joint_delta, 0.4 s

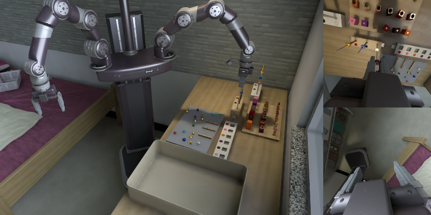R joints 46 12 34 98 0 36 -46, 309 -446 301, 0 0 -100, 0 -100 0, 94. L joints 62 45 15 84 0 37 -11, 277 591 223, 0 0 -100, 77 -64 0, 15. Torso joints 819. Base. Camera 1321 -139 951, -79 18 -59, 26 97 -4

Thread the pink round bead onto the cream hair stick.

L501515507494500482500485 B500500500
